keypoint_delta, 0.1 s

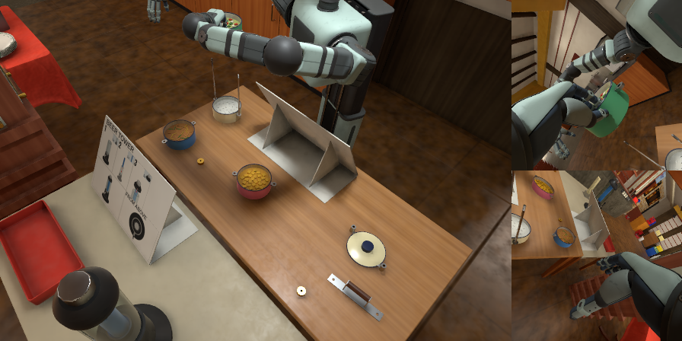R -355 632 1308, 0 100 -1, -23 -1 -97, 81, tips 13 -10 103, 18 89 104, 3 90 105, -11 90 102. L -97 558 1045, 14 85 50, -23 52 -82, 0, tips 16 -35 104, 18 -47 105, 2 -43 105, -11 -44 103. Base. Camera 979, 2 77 63, 100 -2 0

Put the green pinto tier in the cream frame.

R501498497500501500500501500 L501499496500499501500499501t498473486i498518492m502508495r501504497 B501489492
